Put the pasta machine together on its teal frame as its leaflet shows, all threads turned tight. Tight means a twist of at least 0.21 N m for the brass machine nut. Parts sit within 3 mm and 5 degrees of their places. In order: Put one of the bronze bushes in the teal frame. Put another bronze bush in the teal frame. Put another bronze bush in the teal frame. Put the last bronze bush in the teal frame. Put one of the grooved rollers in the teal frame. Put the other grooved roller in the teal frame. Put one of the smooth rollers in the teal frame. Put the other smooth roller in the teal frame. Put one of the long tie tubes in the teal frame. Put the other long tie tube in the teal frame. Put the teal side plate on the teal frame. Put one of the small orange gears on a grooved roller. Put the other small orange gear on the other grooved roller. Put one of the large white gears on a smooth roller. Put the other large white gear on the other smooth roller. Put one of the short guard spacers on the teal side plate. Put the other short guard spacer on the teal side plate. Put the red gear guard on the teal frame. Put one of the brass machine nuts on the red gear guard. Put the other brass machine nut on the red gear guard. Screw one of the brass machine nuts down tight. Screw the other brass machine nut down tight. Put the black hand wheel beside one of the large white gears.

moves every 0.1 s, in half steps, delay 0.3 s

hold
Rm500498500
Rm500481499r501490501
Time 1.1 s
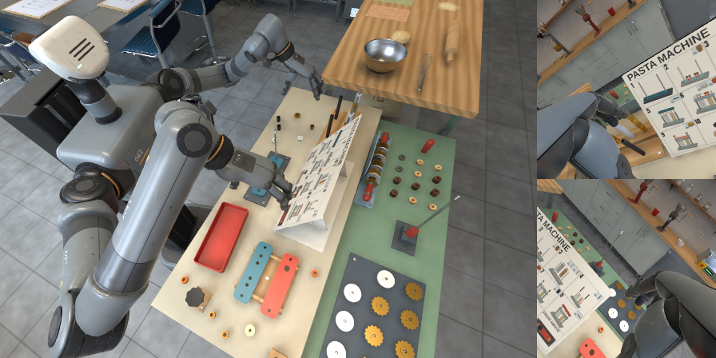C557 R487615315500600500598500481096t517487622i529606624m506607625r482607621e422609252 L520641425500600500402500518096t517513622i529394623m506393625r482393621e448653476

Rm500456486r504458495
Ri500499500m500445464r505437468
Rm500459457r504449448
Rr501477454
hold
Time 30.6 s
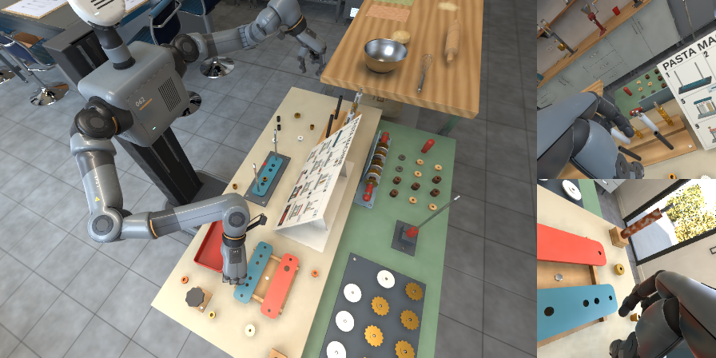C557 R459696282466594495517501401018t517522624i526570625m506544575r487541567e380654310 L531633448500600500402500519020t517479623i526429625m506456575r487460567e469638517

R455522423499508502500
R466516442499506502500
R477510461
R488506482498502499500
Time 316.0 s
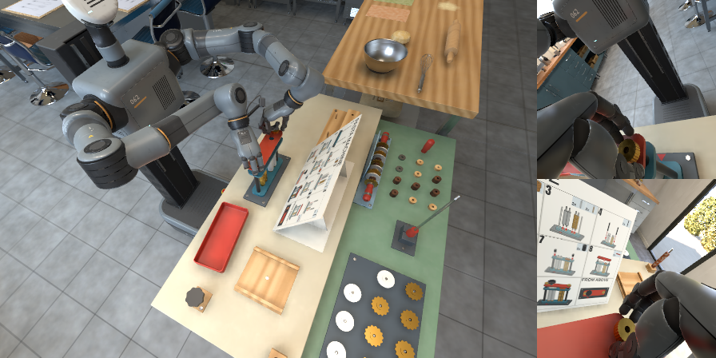C557 R479662367500600500543500410036t517520624i526573625m506573625r487540566e405603325 L497662405500600500598500518036t517480624i526427625m506427625r487460566e478619481

R497498501501396498500 L496498500499398502500
R497500501503396499500 L497500501497398501500
R497500501503398499500e436502473 L500500500498402499500
R497500501503404499500 L500500500497408501500
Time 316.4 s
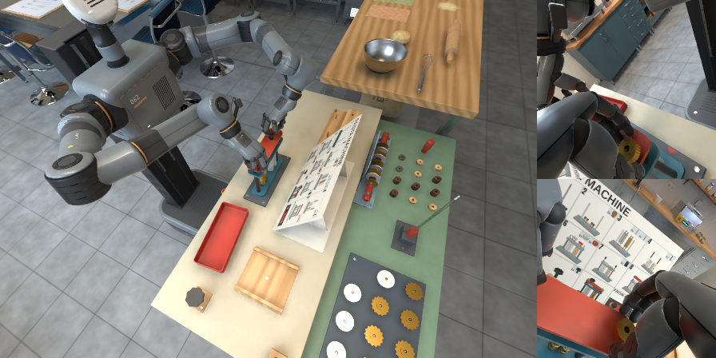C557 R478662367499600500591501459036t517520624i526573625m506573625r487540567e390604315 L497662405500600501565499576036t517480624i526427625m506427625r487460566e474616498

R498498499503410499500 L499500497497412501500
R499498497502414501500 L499500497498418499500
R502500497502418501500 L499498497498420499500
R502500501502416501500e526540500 L501500498500418500500
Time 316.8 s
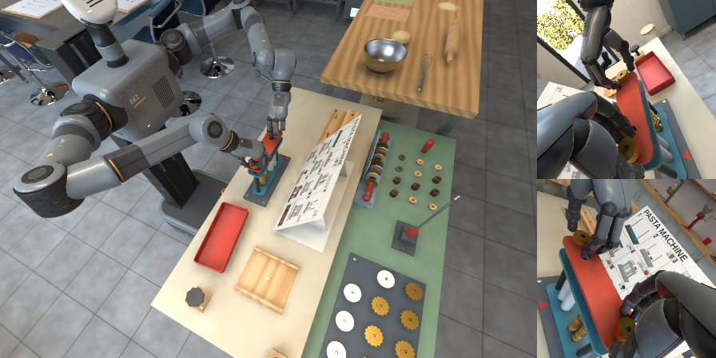C557 R478662367499600500595501531036t517520624i526573625m506573625r487540567e380604311 L497662405500600501500499600036t517480624i526427625m506427625r487460566e467610512

R499500502503410499500e541566503 L501500498500414500500
R498500499503404502500 L501500498501408498500
R499500497502400501500 L501500498501402498500e524498459
R500500500502396501500t500506500i500495500m500495500 L502500497499400497500t500494500i499506500m500505500
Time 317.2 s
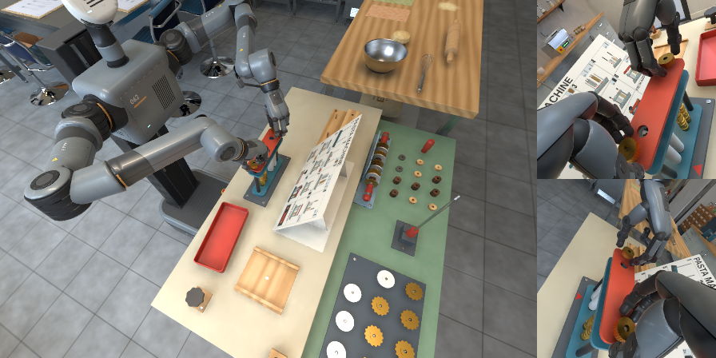C557 R478662367500600500557500582036t517520624i526573625m506573625r487540567e385612311 L497662405499600500441499581036t517480624i526427625m506427625r487460566e466609514

R500498500501394503500 L503500499501398498500
R500498500499398502500t500506500m500495500 L502500501503402499500i499506500m500505500
R500500500499410502500t500505500i500495500m500495500 L500498500503414499500t500500499i499506500m500505500e523496420
R500500500499430502500t500500499m500495500 L500498500501432498500t501500500i499506500m500505500
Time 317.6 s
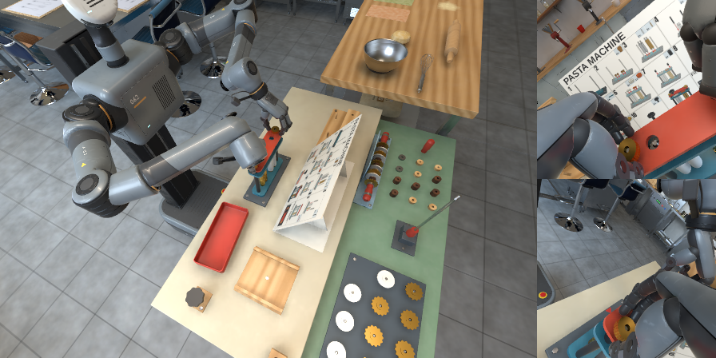C557 R478662366500600501483499598029t517524624i526570625m506569625r487540567e402620319 L497662404499600499402499518028t517476624i525431625m506431625r487460566e472609501

R500498500499450502500t500499500i500495500m500499500e535492537 L500498500503452499500i499507500m500505500e508494451
Rt500502499i500499500m500499499 Lt500498500i500502499m500501499e500480474
R497498501497508501500t500508499i500498500m500497499r500500499 L497500501503510499500t500492498i500504498m500503498r500500499
R497500501497538501500t501513497i500496498m500494498r500500497 L497500501501538498500t501487497i500505498m500505498r500500497e491488532
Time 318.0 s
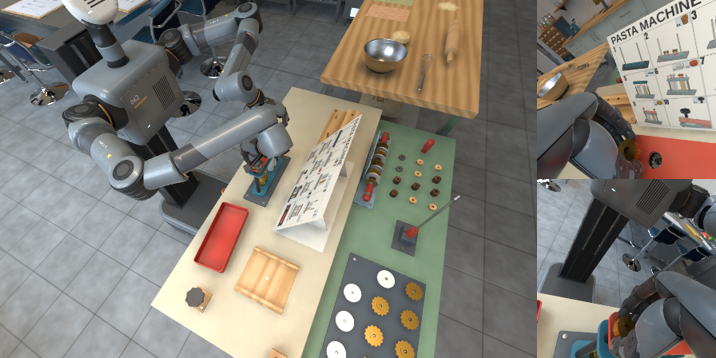C557 R478662366500600502434499575024t517525624i525566625m506566625r487540567e413620330 L498662404500600499406499466024t517477624i525437625m506435625r487460566e476609488

R497500501497562501500t501511498 L497498501500560500500t501487497i499507498m500506498
R499500502500582500500r500500497 L496498502500578500500t500487497i499508498m500506498r500500497
R499500502500596500500t502512497i500496499m500494498r500500497e425492439 L496498502500592500500m500506498r500500497
R499498502500604500500t502513497i500495499r500500497 L496498502500602500500
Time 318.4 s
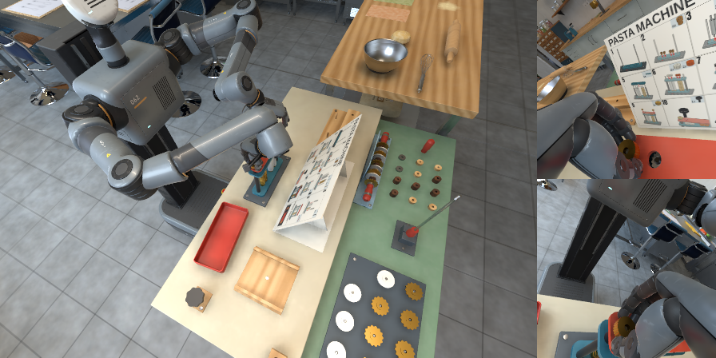C557 R478662366500600500454500589022t516527623i525565624m506566625r487540564e409620325 L498662404500600500401500489021t518474623i525438625m506436624r487460564e474606493

R499500502500606500500m500493498r500500497e411476450 L498500503499606502500r500500497
R501500503501602498500r500500497 L498500503499600502500
R501500503499596497500 L500498504498594499500r500499497
R501500503499594497500r500501498 L500498504498592499500
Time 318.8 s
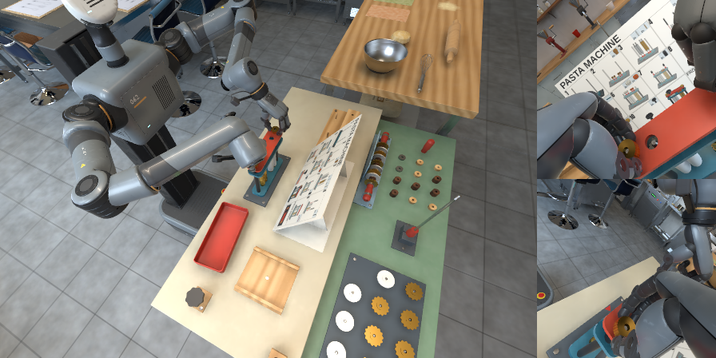C557 R478662366499600500528501596021t517528623i525565624m506566625r487540561e392617313 L497662404499600501419499558021t517474623i525438625m506436625r487460561e468607509

R502500501500590500500e464466493 L501500506497588501500
R502500501500588500500 L502500504499586502500m500507497r500499498
R502500504500592500500r500501499e501510498 L502498504500590500500
R503500502500598500500 L502498504500596500500
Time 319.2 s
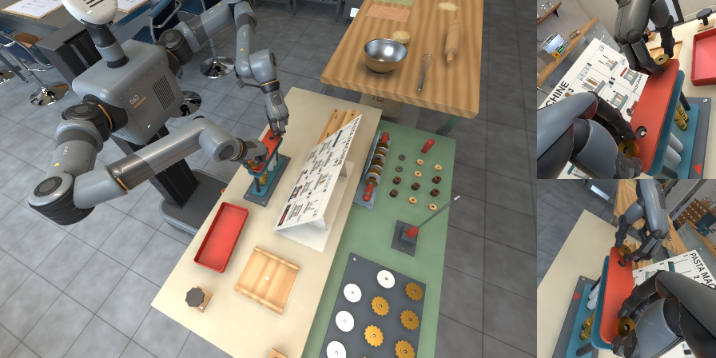C557 R478662367499600500584501554021t517528624i525565624m506565625r487541558e381610310 L497662404500600500475500597021t517473623i525437625m506435625r487459558e465607514

R503500502498602499500 L502498504500598500500
R503500502498604499500 L502498504499602502500
R504500500498606499500 L502498504499604502500
R503500499498608499500t501512497r500501499e584486550 L503500502500604500500t500490498m500507498r500499500
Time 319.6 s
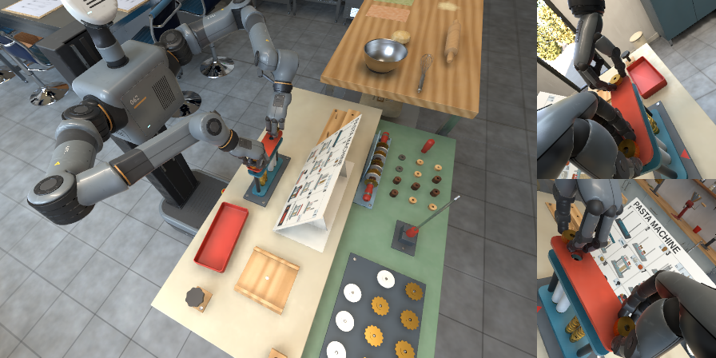C557 R478662367499600501599501485021t517528624i525565624m506565625r487542557e385611311 L496662405500600501543499590020t517473623i525437625m506435624r486458556e471612505

R503500499497600501500t501506499i500498500m500497499 L503498502500596500500t500495499i500503499m500503499
R503500499497586501500t501500500i500501500m500501500r500499500e567474555 L502498501500586500500t500501500i500499500m500499500r500501500
R501500498499566502500t501499500i500502500r500499501e544464545 L503500499500566500500r500501500
R501500498499548502500t501499500i500503500m500502500e530462538 L503500499500546500500t500502500i500498500m500498500
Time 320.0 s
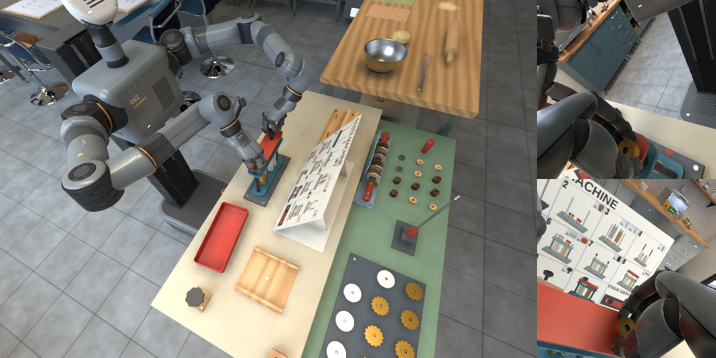C557 R478662367500600501560501420021t516527624i525564624m506565625r486543556e401610320 L497662405500600500593500536021t517474623i525438625m506435625r486457556e477618486

R498500499499528502500t500499500i500503500m500502500 L500500500501526498500t500502500i500498500m500498500
Rt501497500i500504500m500504500 Lt500504500i500497500m500496500
Rt500495499i500505500m500506499r500499504 Lt500506500i501491500m500494500r500501504
Rt500494499r500499505 Lt499503500i501493500r500502506
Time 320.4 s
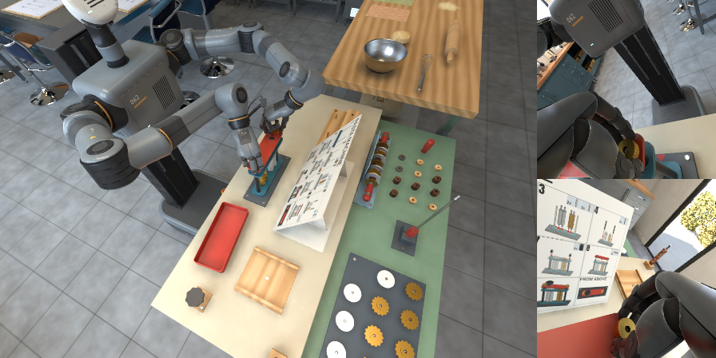C557 R479662367500600501526501403026t516525624i525567624m506568625r487542557e408604327 L497662406500600500600500500026t517476623i525435625m506433625r487458556e478619476

Rt500497500m500502500r500498506 L498498499r500502506
Ri500501500r500499505 Lr500500506
R501500503500490500500t500501500i500501500r500500504 L500500500500490500500
R501500503500476500500t500501500 L498500499500476500500i500500499r500500503
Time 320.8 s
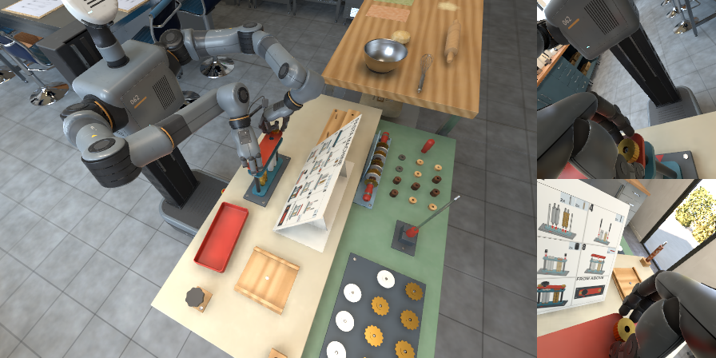C557 R479663366500600501525501403037t517519623i526572624m506573624r487540562e408604328 L497662405500600500600500499037t517480623i526427625m506427625r487460562e478618476

R500498500500456500500t500501500e470492476 L497500501500456500500e498492539
R497498501500434500500r500500501 L497498501500434500500
R497500501502416501500 L498498499500416500500
R497502501502402501500e426506449 L498498499499402502500e481486592
